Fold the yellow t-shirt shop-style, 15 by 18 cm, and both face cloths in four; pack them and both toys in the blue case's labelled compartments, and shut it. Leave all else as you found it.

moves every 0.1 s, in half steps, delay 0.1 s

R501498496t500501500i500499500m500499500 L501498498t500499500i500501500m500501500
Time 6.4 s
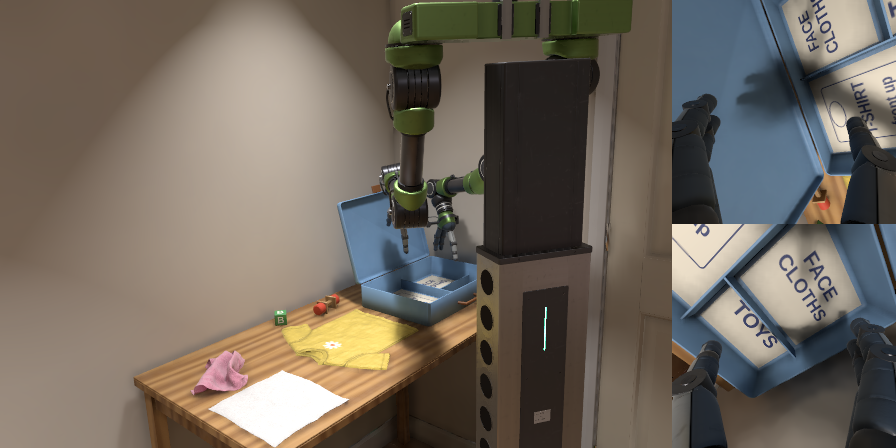C514 R588659771500600500474500597126t500425646i512574647m488574647e621574716 L543638761499588548526547415126t500575645i512426647m488426647e543594663

R498498499506500502500 L498500493501496498500t500497501i500502501m500502501
R492496500511500505500 L495500486502490494500t500493503i500506502m500506502
R487494501520502510500t500503501i500498501m500498501 L490502475503482490500t500495501i500504501m500504501
R487488496530506512500t500510503i500493502m500493502 L485502463504476487500t500485504i500512503m500512503
R492486490534514513500t500505502i500497501m500497501 L483504456502472484500t500500498i500502499m500502499
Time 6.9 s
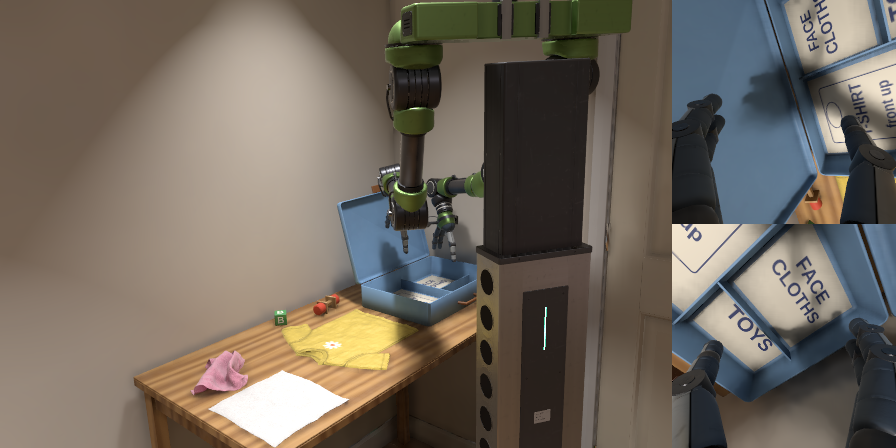C514 R586658772496599510476489596124t500429647i512571648m488571648e624580709 L542639758499587549535546419118t500567648i512432648m488432648e543595659

R501482480534520513500t500516504i500488503m500488503 L484504454503468482500t500498500i500502500m500502500
R510480470531526515500t500497499i500502499m500502499 L485504456503468482500t500490501i500508501m500508501
R519478460527530514500t500509502i500493502m500493502 L485504456505468483500t500501499i500498499m500498499
R524480451521534514500t500493496i500503497m500503497 L485506456505468483500t500493501i500505501m500505501
R528482443515536514500t500496497i500501498m500501498 L487506455503468482500t500506497i500497498m500497498
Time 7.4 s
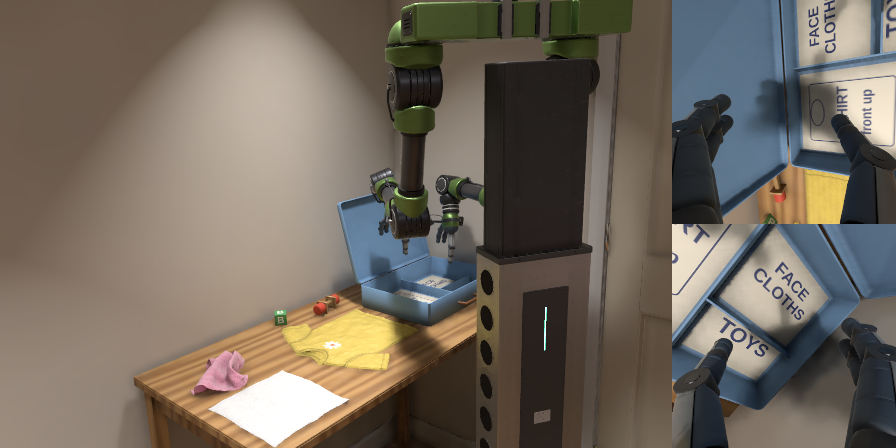C514 R588654766491594533496466594109t500438649i512564649m488564649e634593689 L538640748499586551559542431108t500562648i512437649m488437649e542598647

R525486438508538515500t500495496i500502497m500502497 L489504456503468482500t500502498i500499498m500499498
R523488440502538515500t500501499i500498499m500498499 L489504456503468482500t500502498i500499498m500499498
R517488445498538516500t500503499i500496499m500496499 L491504456500468484500t500499499i500502499m500502499
R514490448493538517500t500505500i500495500m500495500 L493504459497468487500t500497499i500504499m500504499
R514492450491538516500t500504500i500495500m500495500 L493504459493466488500t500497500i500504500m500504500
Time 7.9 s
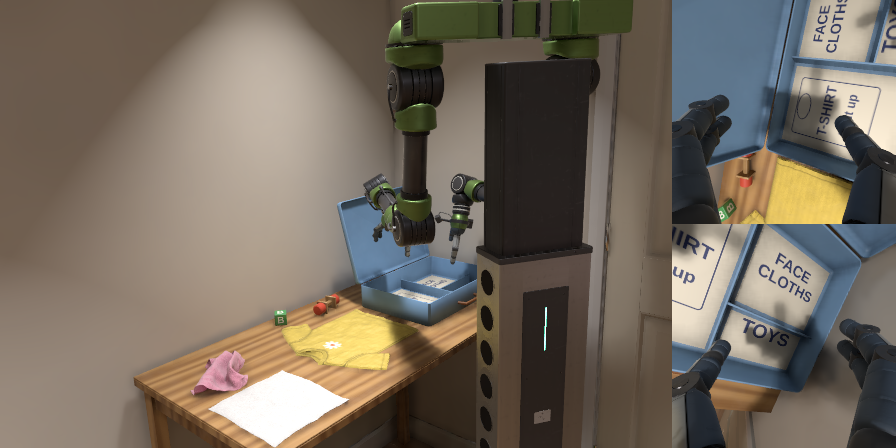C514 R592651754490592538527466590108t500436646i512562647m488562647e643598673 L536641739497586551579534448106t500562646i512439647m488439647e543600636

R514492450489538516500t500504501 L495504459491466489500t500496500
R516492448488538515500t500514501i500489501m500489501 L495502457491466489500t500485501i500511501m500511501
R518492449488538513500t500503500i500496500m500496500 L495502457491466489500t500497500i500504500m500504500
R523494448489538511500t500502499i500497500m500497500 L496502455491466489500t500498500i500503500m500503500
R528494450489540509500t500502500i500497500m500497500 L498504456491466489500t500491499i500508500m500508500
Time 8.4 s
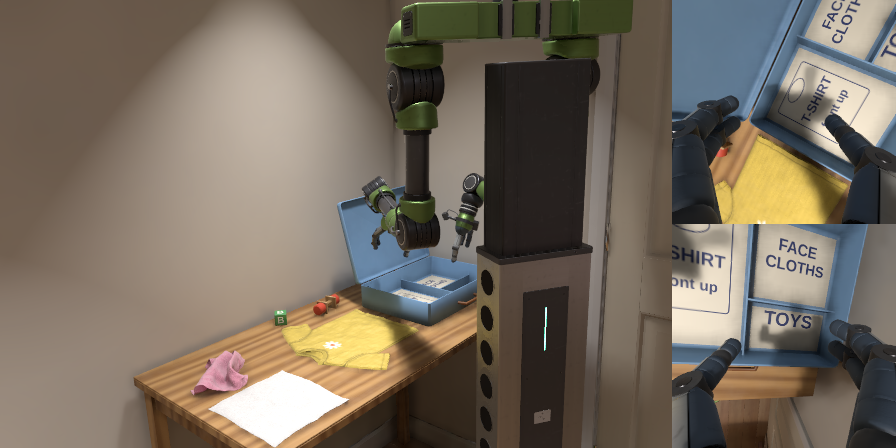C514 R596650744491594533555477581093t500444646i512554647m488554647e649600662 L534642730492590544592523468091t500554646i512446647m488446647e545600629

R533494449488540507500t500514500i500489500m500489500 L500502456491468487500t500501500i500499500m500499500
R536494452490542508500t500503500i500498500m500498500 L500502456491468487500t500491500i500507500m500507500
R536496452490540506500t500512499i500490500m500490500 L500502456491468489500t500503499i500499499m500499499
R536496454490540506500t500498499i500501499m500501499 L500504454491466489500t500501499i500499499m500499499
R533494455490540506500i500501500m500501500 L502502455491466489500t500502500i500500499m500500499
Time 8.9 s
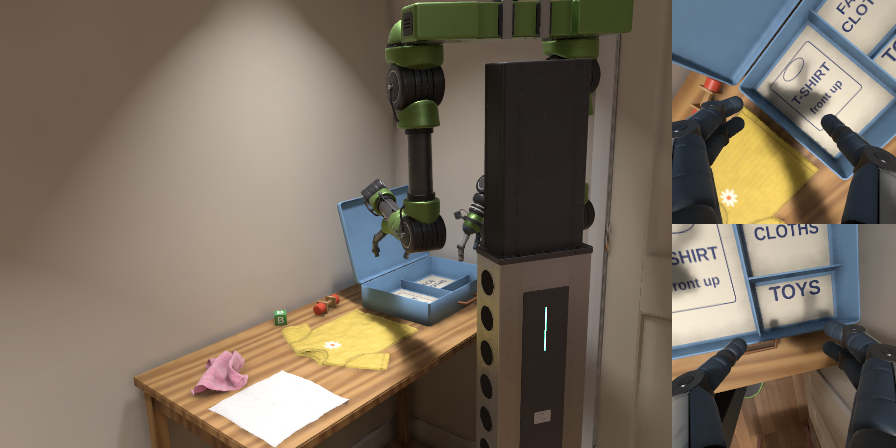C514 R603649733495596527578487562073t500455646i512545647m488545647e655600650 L534643721491593535599513491083t500550645i512450647m488450647e547600621

R533494457490542506500t500498500i500501500m500501500 L502504455491466489500t500499500i500501500m500501500
R532492459492542506500t500499500 L503502457491466489500t500496500i500503500m500503500
R532492459492542506500t500501500i500499500m500499500 L504502455491466489500t500488499i500509500m500509500
R531490461492540508500t500503500i500498500m500498500 L504502455491466487500t500497500i500503500m500503500
R530492460492540508500t500510500i500493500m500493500 L506502454491468487500t500488499i500511500m500511500
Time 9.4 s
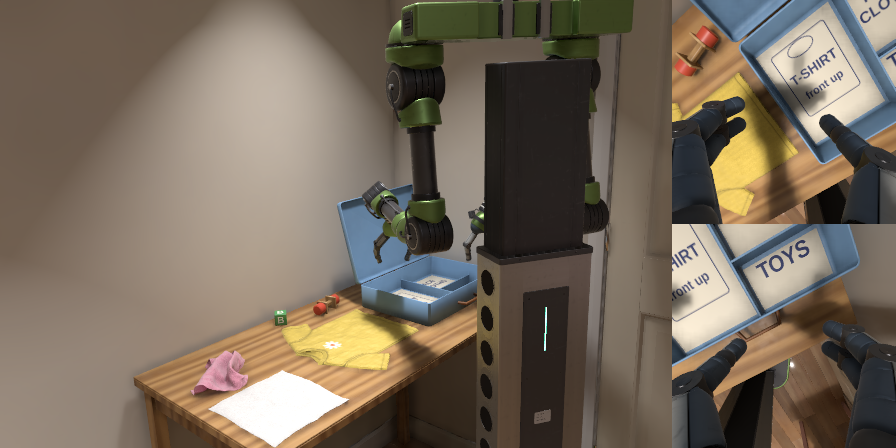C514 R610647724498598521593494535077t500453645i512547647m488547647e659598638 L535643711491596526599505516070t500542645i512456646m488456646e550598613

R529492462492540508500t500503500i500498500m500498500 L506502454491468489500t500502500i500501500m500501500
R527490462492540508500t500512499i500490499m500490499 L508502455491468489500t500501500i500502500m500502500
R527488464492542508500t500499500i500499500m500499500 L508502455491466489500
R526488466493542509500i500499500m500499500 L510502455491466489500t500501500
R521492470493536509500 L509502461492470490500
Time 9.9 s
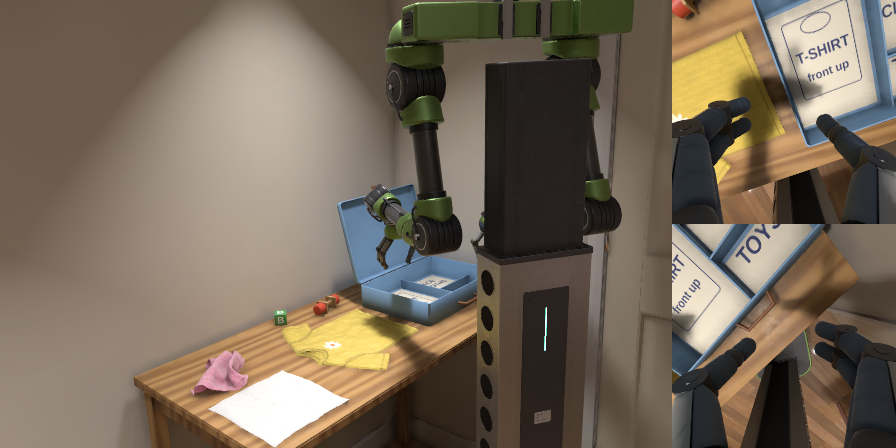C514 R616645717497599516600502505063t500460645i512540647m488540647e661594627 L536644702494598517592498539067t500543645i512459646m488459646e554596605

R517492476494528507500t500498500 L507502467494476492500
R511496484497518503500 L504500478495484495500
L503500490
hold
R500500500500500500500
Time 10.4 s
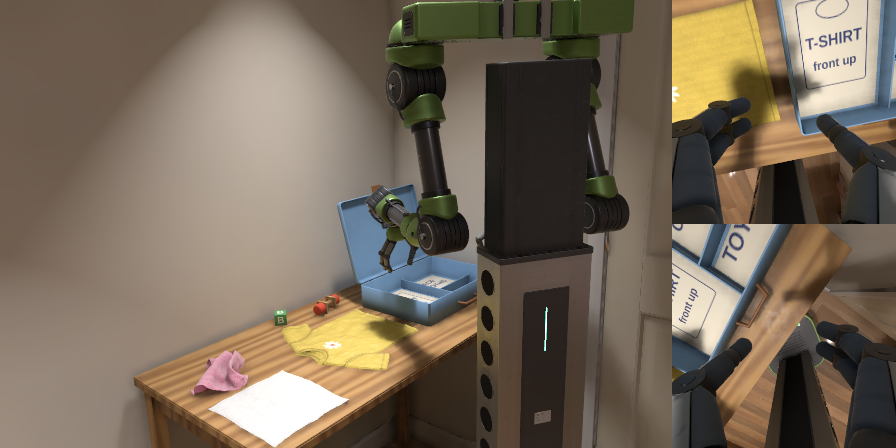C514 R618644713496599514600505491066t500458645i512541647m488541647e662592621 L537644697496599513587496550067t500543645i512459646m488459646e556595601

hold
hold
B499502504
B497508514
B493516529
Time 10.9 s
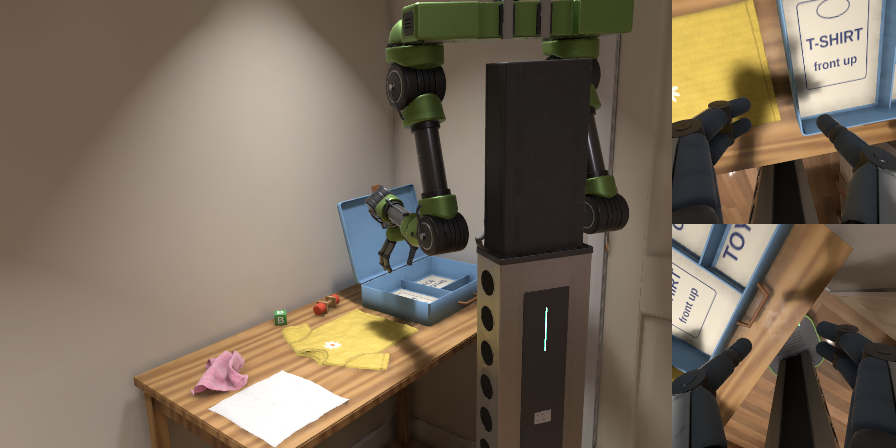C514 R617645713496599514600505493066t500458645i512541647m488541647e661592622 L536644696496599513586497551067t500543645i512459646m488459646e555595600

B489524543
B486530555
B484535565
B482539572
B480541575
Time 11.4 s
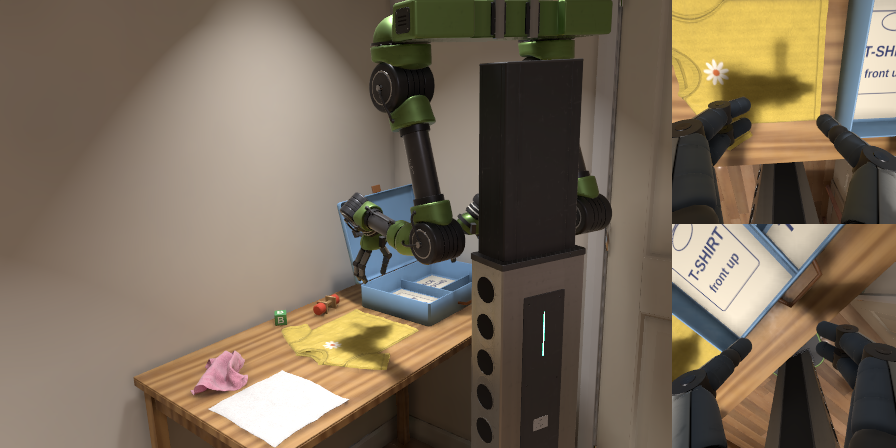C514 R584644702494599513599505514066t500458645i512541647m488541647e648592622 L509645668494599512574496568067t500543645i512459646m488459646e549595579

B480541576
B481539574
B483536569
B485532560
B487527549
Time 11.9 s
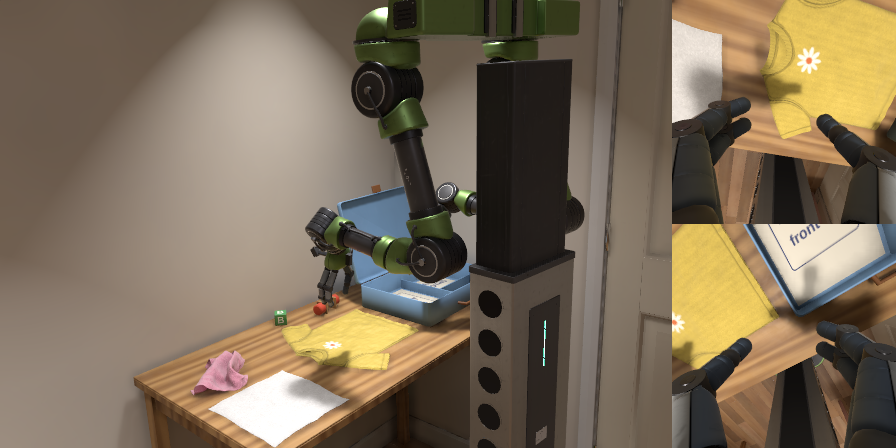C514 R549644679491599511592504538066t500458645i512541647m488541647e631592618 L485644627491599510554496584067t500543645i512459646m488459646e546595551

B491520536
B495512522
hold
hold
hold
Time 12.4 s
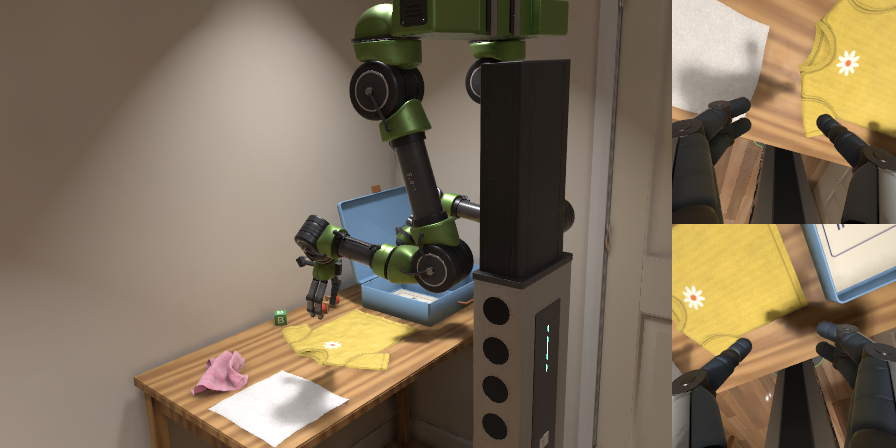C514 R541644671490599510589505545066t500458645i512541647m488541647e626592616 L481644615490599510548496588067t500543645i512459646m488459646e547595543

hold
hold
hold
hold
hold
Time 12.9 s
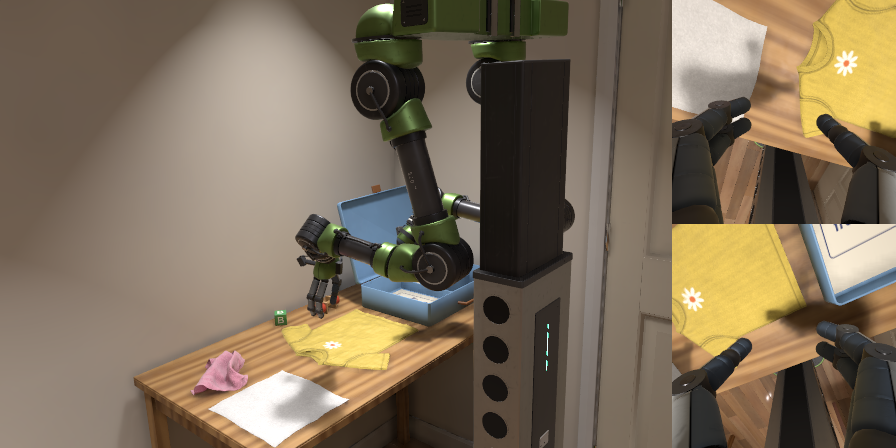C514 R541644671490599510589505545066t500458645i512541647m488541647e627592616 L481644615490599510548496588067t500543645i512459646m488459646e547595543

hold
hold
R502502501 L502502501
R500512500e500512500 L500512500e500512500
R501528498e500530500 L501530498e500530500
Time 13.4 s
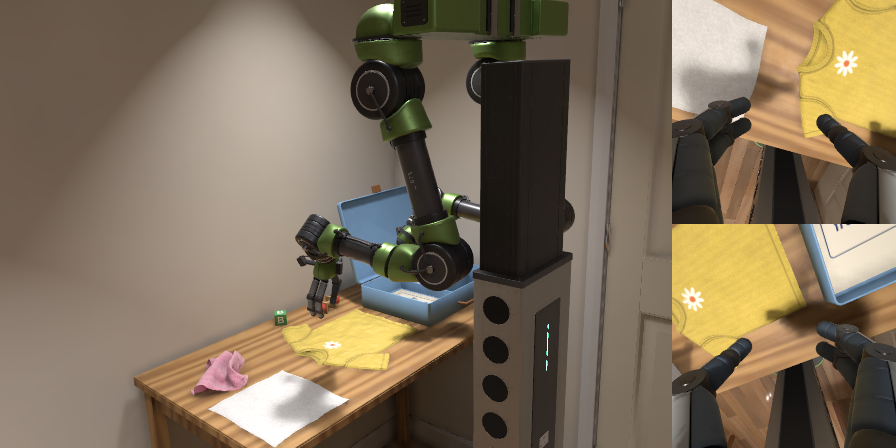C514 R541645671490599510589505545066t500458645i512541647m488541647e627592616 L481645615490599509548496588067t500543645i512459646m488459646e547595543

R501548498e500546500 L501548498e500546500
R500560500e500552500 L501560498e500552500
R500562500e500552500 L500560500e500552500
R500556500e500552500 L500556500e500552500
R500550500e500552500 L502550501e500552500
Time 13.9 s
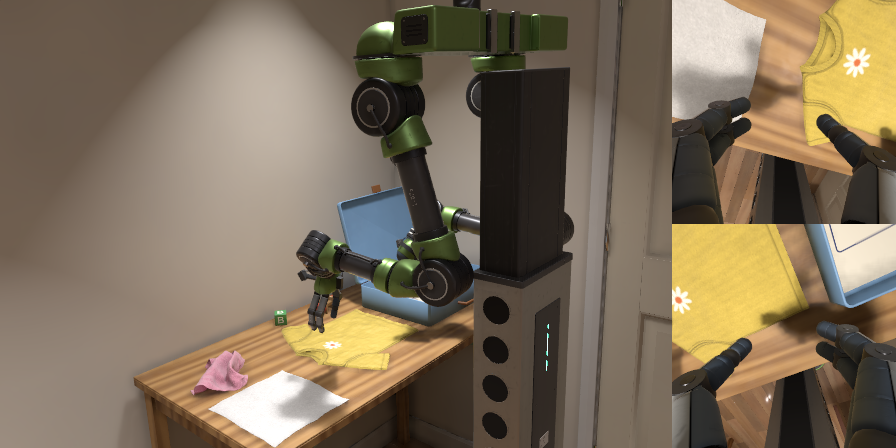C514 R541657671490599510589505545066t500458645i512541647m488541647e627603616 L481657615490599509548496588067t500543645i512459646m488459646e547606543

R501538498e500552500 L502540501e500552500
R501522498e500536500 Le500536500
L501508498
hold
hold
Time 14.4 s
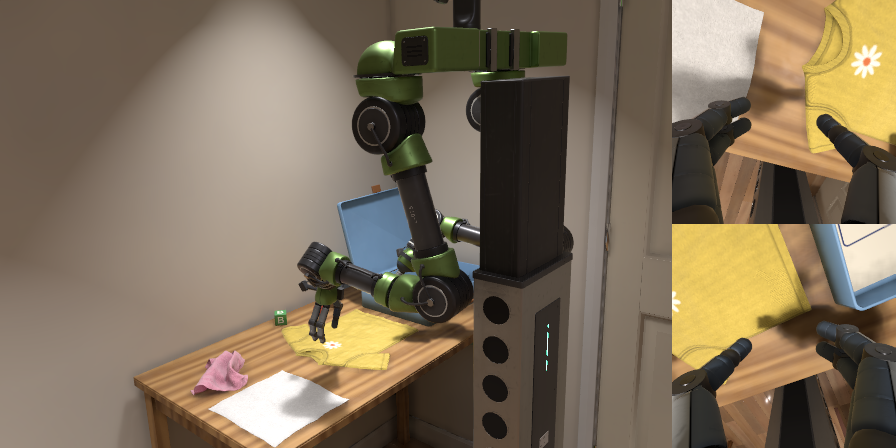C514 R541662671490599510589505545066t500458645i512541647m488541647e627610616 L481662615490599509548496588067t500543645i512459646m488459646e547612543

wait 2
R488500513498506499500t500501500i500499500m500499500 L492500512500492500500t500497500i500502500m500502500
R474500526498514499500i500499500m500499500 L484500529499484498500t500492500i500506500m500506500
R454500546496526499500t500507500i500495500m500495500 L475502547499474496500t500496500i500503500m500503500
R443502555496532499500t500503500i500497500m500497500 L467502561500468494500t500488498i500510499m500510499
R439504562494536498500t500507499i500494499m500494499 L464504565500464494500t500501500i500501500m500501500
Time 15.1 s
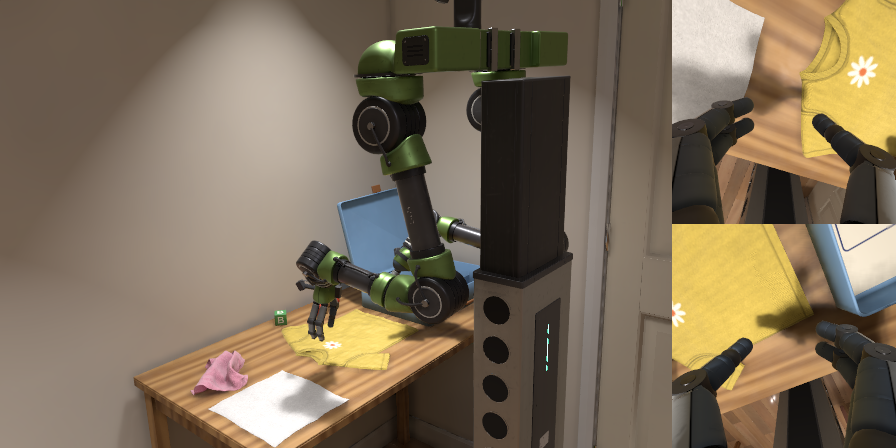C514 R536662676491599509593505536060t500461645i512538647m488538647e621613622 L478662620491599508539496592058t500537645i512462646m488462646e541614545

R439504562495538496500t500515497i500488498m500488498 L463504567497462495500t500500501
R444504561495538496500t500504500i500497500m500497500 L464506563497460495500t500503501i500499501m500499501
R447506558494538498500t500507500i500494500m500494500 L467506561497460495500t500499500
R452506555494538498500t500494502i500503501m500503501 L468506557500460494500t500494499i500505500m500505500
R454508554494538498500t500497501i500501501m500501501 L468508556499462496500t500497500i500503500m500503500
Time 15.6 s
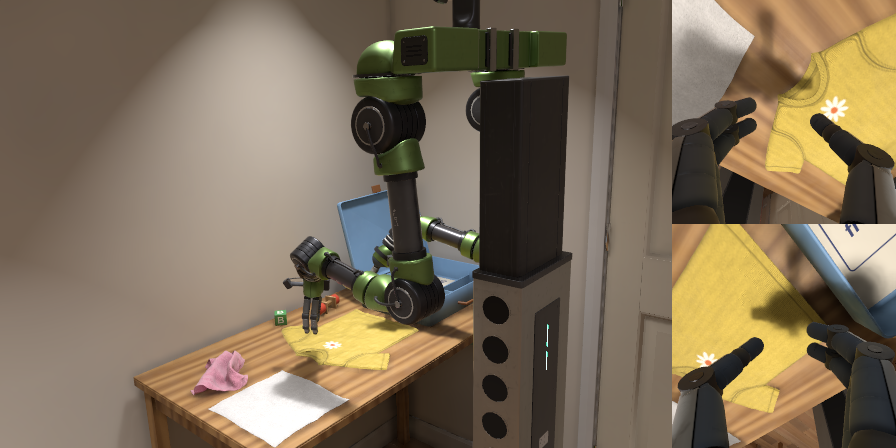C514 R524663689496600506600504508042t500471645i512530646m488530646e608617633 L470663634494600503510497599054t500535645i512465647m488465647e530617553

R457508552494538498500 L471508554499462496500t500494499i500505499m500505499
R460512549496536499500t500499500i500499500m500499500 L471510552499462496500t500490498i500509498m500509498
R462514548496534499500t500501500i500499500m500499500 L472512550499466496500t500498500i500502500m500502500
R467520545496530499500 L471520546499470496500t500503501i500499501m500499501
R469530545496524499500 L473532545499474496500
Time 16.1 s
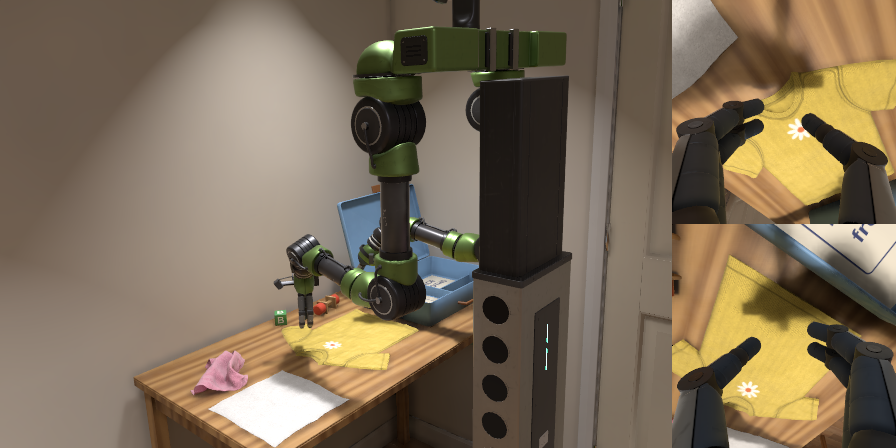C514 R514666701498600503598502481047t500468646i512531647m488531647e598617642 L463666646497600501483499598038t500527644i512472646m488472646e522617562

R474544543498520499500 L474546543501478498500
R476558543498518499500 L475558539501480498500
R481566540498518499500 L478566535501482498500t500501500
R487560534498516499500 L482560528501484498500
R492546523500512500500 L488546522500488500500
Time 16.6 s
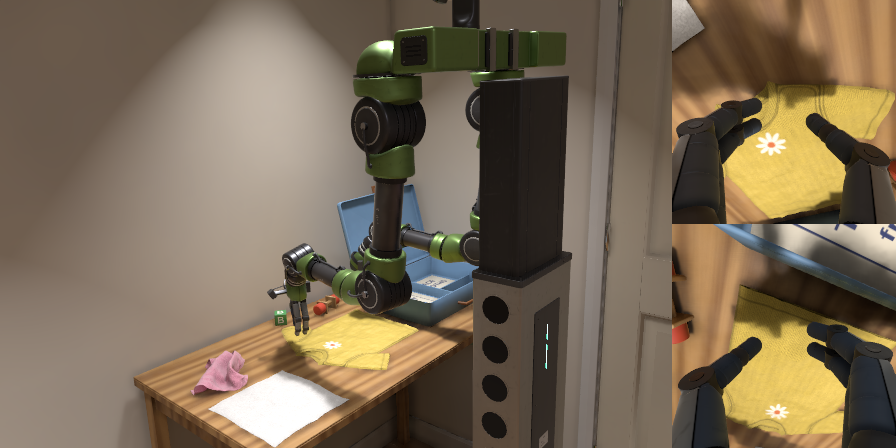C514 R509677710500600500594500466046t500468646i512531647m488531647e590617648 L457677655500600500467500594045t500532645i512470647m488470647e515617570

R497526512 L493526511
hold
hold
hold
hold
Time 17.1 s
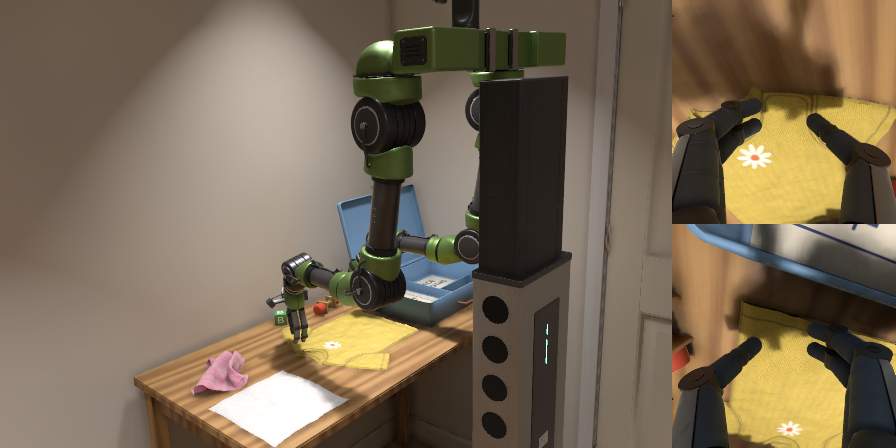C514 R508682712500600500593500463046t500468646i512531647m488531647e589617649 L456682657500600500463500593045t500532645i512470647m488470647e514617572

hold
hold
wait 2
R500510492 L505510497
R499524487 L509524498
R499532487 L509532498
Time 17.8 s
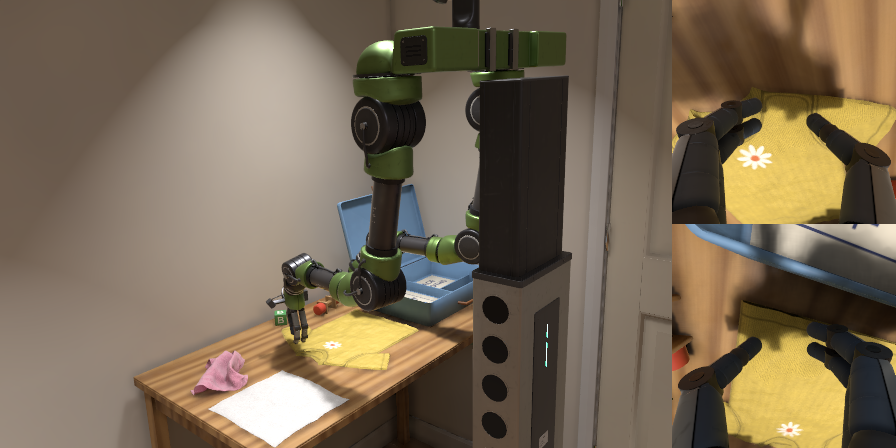C514 R508684712500600500593500463046t500468646i512531647m488531647e589617649 L456684657500600500463500593045t500532645i512470647m488470647e515617572

R500532492 L504532499
R501526496 L502526499
R501522498 L501522498
R500518500 L501516498
R502514499 L501512498
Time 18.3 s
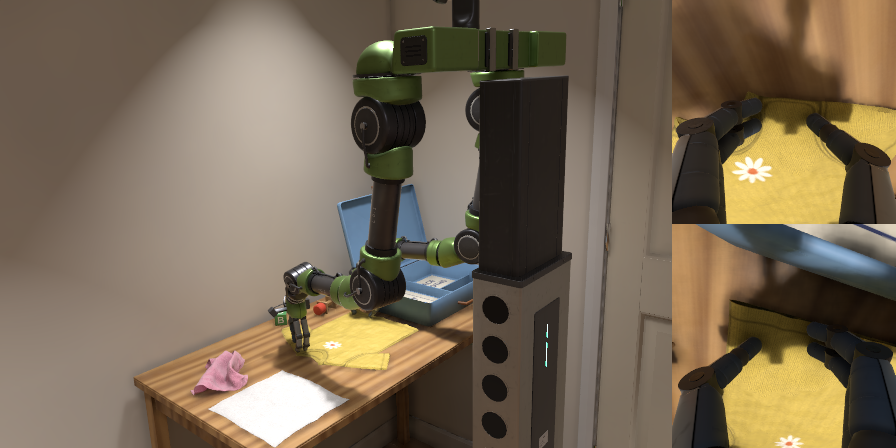C514 R507690711500600500593500463046t500468646i512531647m488531647e589617650 L457690657500600500463500593045t500532645i512470647m488470647e514616572

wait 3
Li500499500m500499500
hold
R501502498 L502502499
R501504498 L502504499
R501506498t500499500 L501508498
hold
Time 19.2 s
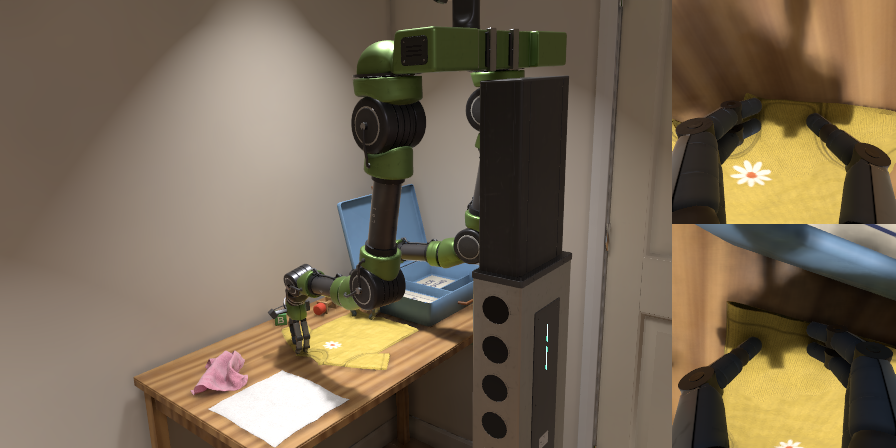C514 R508690711500600500593500463046t500468646i512531647m488531647e588616650 L457691657500600500463500593046t500532645i512469647m488469646e514616573

Li500499500
hold
Lt500501501
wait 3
Lm500500501
hold
hold
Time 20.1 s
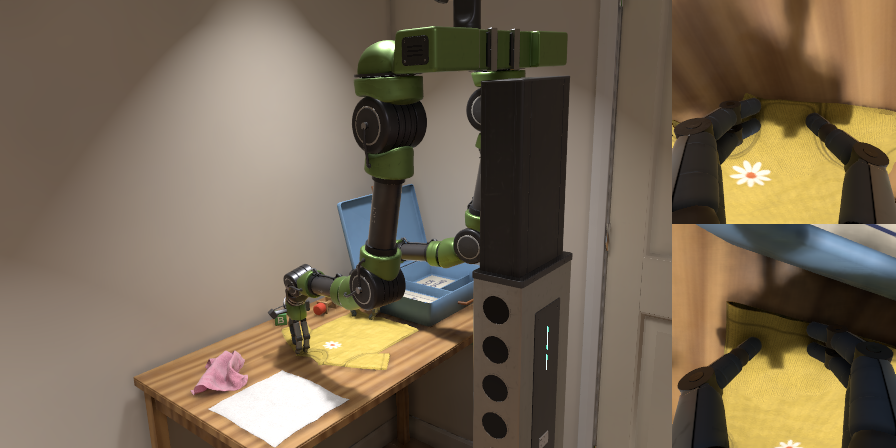C514 R508691711500600500593500463046t500468645i512531646m488531647e588616650 L457691657500600500463500593046t500532645i512469646m488469646e514616573

Lt500502500
hold
Rt500502500i500497500m500498500 Lt500499500i500502500m500502501
Rt500507498i500495499m500495499 L502506499t500493499i500505500m500505500
Rt500517495i500487497m500487497 L502504499t500483496i500512498m500512498
Rt500528490i500478494m500478494 Lt500472490i500521494m500522494
Rt500531485i500474491m500474491 Lt500468485i500526491m500528491
Rt500523489i500479493m500479493 Lt500477489i500521493
R502496499t500509498i500489498m500489498 Lt500492498i500510498m500510498
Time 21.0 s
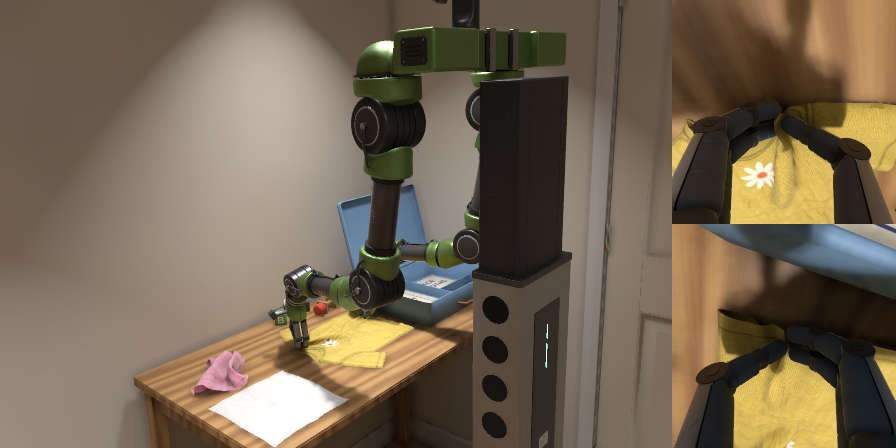C514 R507692711500600500593500463000t500500633i512507639m488506639e588617650 L457691657500600500463500593000t500503636i512491641m488490641e514616573

Rt500499505i500497502m500498502 Lt500499503i500504501m500504501
Rt500495506i500501503m500501503 Lt500504505i500500502m500501502
Rt500493506i500503503m500503503 Lt500506505i500498502m500499502
Rt500493505i500503502m500503502 L501500498
Rt500491504i500506502m500506502 Lt500507503i500496501m500496501
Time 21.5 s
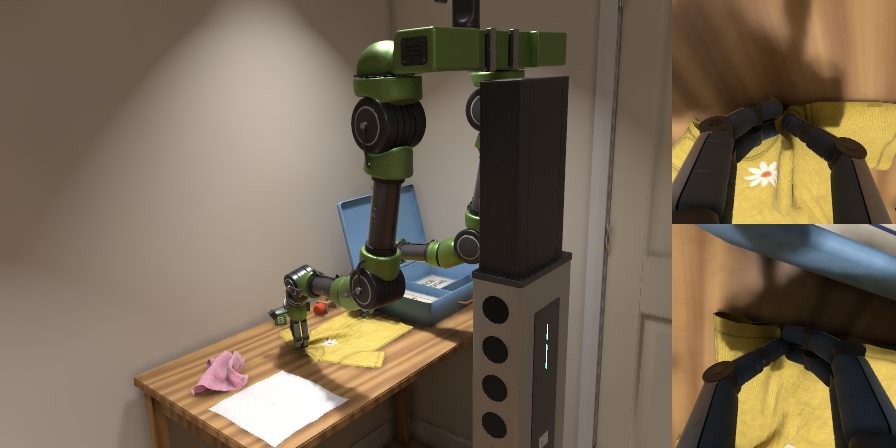C514 R508691711500600500593500463000t500493642i512508644m488508644e589617650 L457691657500600500463500593001t500508642i512490644m488490644e514616573

Rt500488503i500510502m500510502 Lt500511503i500492502m500491502
Rt500487503i500512503m500512503 Lt500512503i500490502m500490502
Rt500488502i500511502m500511502 Lt500511502i500491502m500490502
Rt500491502i500510502m500509502 Lt500510502i500493502m500492502
Rt500493502i500508502m500507502 Li500495502m500493502
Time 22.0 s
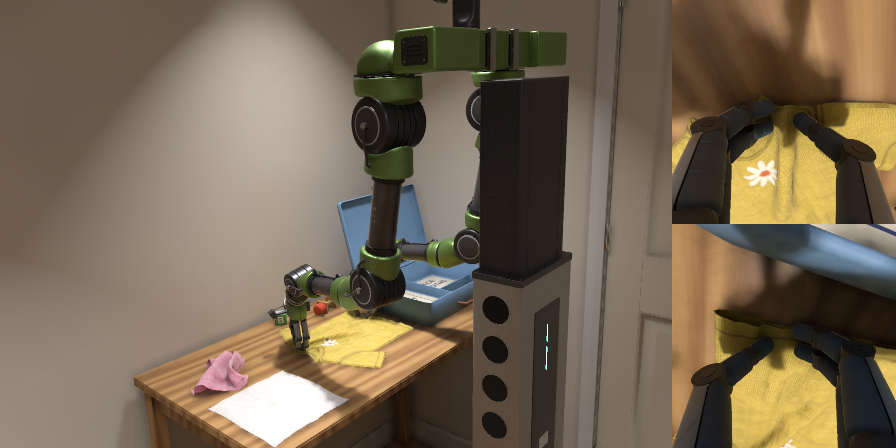C514 R507691711500600500593501463023t500479645i512519646m488519646e589617650 L457691657500600500463500593023t500520645i512480646m488481646e514616573

Rt500495501i500507501m500506501 Lt500506502i500496501
Rt500501499i500501500m500501500 Lt500499500i500501500m500499501
Rt500513495i500490497m500490497 Lt500486495i500511496m500510497
Rt500524490i500481494m500481494 Lt500475489i500520492m500519493
Rt500530484i500475490m500475490 Lt500473486i500522491m500522491
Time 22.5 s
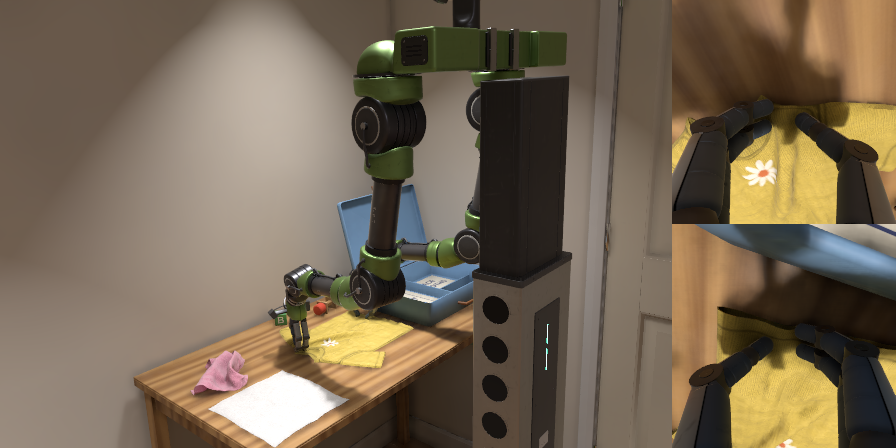C514 R508691711500600500593500463007t500489641i512513644m488513644e589617650 L457691657500600500463500593007t500511641i512488644m488487644e514616573

Rt500520490i500482493m500482493 Lt500484492i500514495m500514495
Rt500507498i500492498m500491497 Lt500494499i500507499m500506499
Rt500501502i500498501m500495499 Lt500495499i500506499
Rt500499503i500500501m500497500 Lt500493498i500507498m500508498
Rt500501501i500498500m500496499 Lt500487494i500512495m500512495
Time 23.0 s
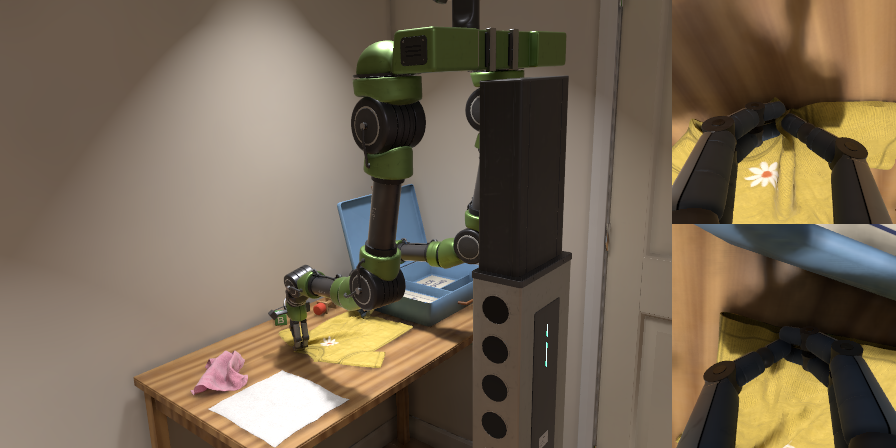C514 R508691711500600500593500463000t500498639i512505643m488505643e589617650 L457691657500600500463500593000t500506640i512493644m488492644e514616573

Lt500486493i500513494m500513494
Rt500508497i500491497m500491497 Lt500480488i500518491m500519491
Rt500510496i500490496m500490496 Lt500479487i500519490
Rt500518489i500483491m500482491 Li500519490m500520490
Rt500519487i500482490m500481489 Lt500479487i500519490
Rt500519487i500482490m500481489
Ri500482490
Rm500482490
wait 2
R501494498 L501492498
R501486498 L501486498
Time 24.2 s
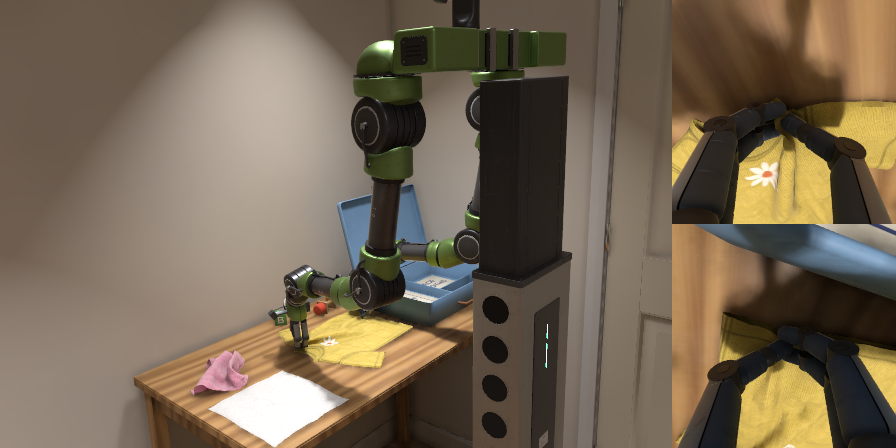C514 R508691711500600500593500463000t500500639i512503643m488502643e589617650 L457691657500600500463500593000t500505640i512493643m488492644e514616573

R501478498 L501476498
R502470499 L501470498
R502466501 L502466499
R502466499 L502466499
R500472500 L502472499
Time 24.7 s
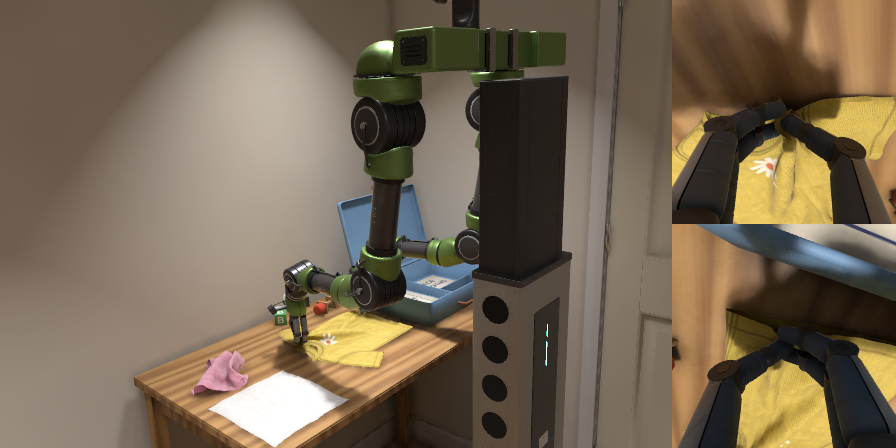C514 R508686711500600500593500463000t500500639i512502643m488502643e590617649 L457686657500600500463500593000t500505640i512493643m488492644e515617572

R501478498 L500480500
L500488500
hold
hold
hold
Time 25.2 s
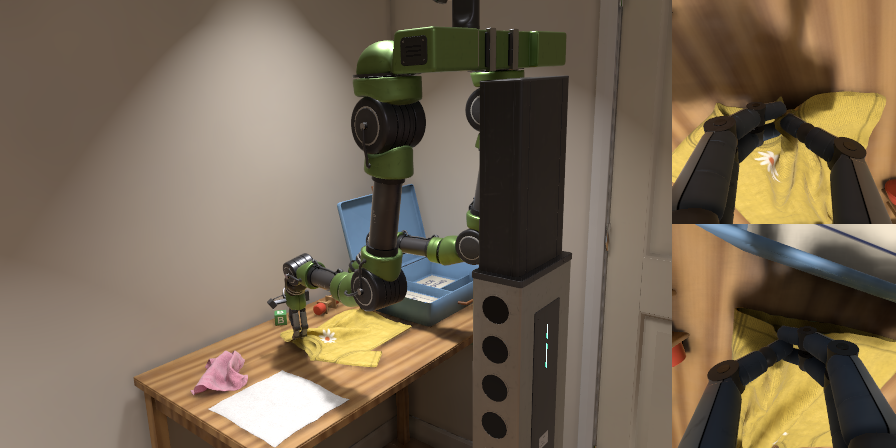C514 R508683711500600500593500463000t500500639i512502643m488502643e590617649 L457682657500600500463500593000t500505640i512493643m488492644e515617572

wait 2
R496498493 L496500493
R489500487 L489500487
R481502478 L483502479
R478506475 L478504473
R476508473 L477508471
